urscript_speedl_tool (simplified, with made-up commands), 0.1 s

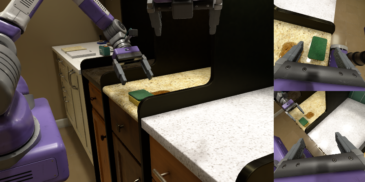R 92 39 522, 15 66 73, 98 1 -21, 94. L -14 232 873, 34 68 -65, -88 0 -47, 94. Camera 318, -2 31 95, 100 6 0

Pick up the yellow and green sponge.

right: speedl(in_tool([0.000, 0.000, 0.000, 0.00, 0.00, 0.00]), a=5)
right: rq_move(0)
left: speedl(in_tool([-0.060, -0.007, 0.117, -0.04, 0.00, 0.05]), a=5)
left: rq_move(0)
